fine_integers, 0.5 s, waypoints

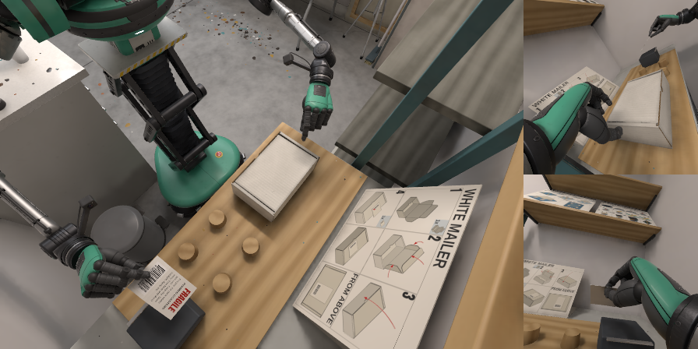R 570 -410 185, 82 47 -32, 45 -19 87, 0, tips 15 42 123, 17 53 125, 6 45 63, -10 42 56, -22 42 51. L 582 122 138, 22 -47 -86, -50 70 -51, 32, tips 15 -14 124, 15 -79 125, 6 -44 74, -10 -40 66, -22 -39 60. Base. Camera 751 -286 715, -26 34 -90, 75 66 4
56995,-40973,18453,15136,17125,15550,0,1480,4205,12321,1674,5269,12454,608,4494,6255,-1023,4234,5598,-2184,4167,5110,58220,12205,13776,-8616,28239,-8128,3208,1499,-1424,12418,1519,-7902,12531,613,-4362,7434,-968,-3993,6593,-2154,-3874,5955,0,0,0

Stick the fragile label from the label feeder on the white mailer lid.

56852,-28897,18635,15146,17153,15623,0,1675,5037,11965,1821,4385,12101,605,4490,6233,-1042,4254,5592,-2115,4071,5158,58195,12193,13807,-8613,28230,-8128,3185,1520,-1381,12416,1520,-7892,12541,613,-4315,7351,-971,-3984,6591,-2110,-3879,5880,-28,-9,-5
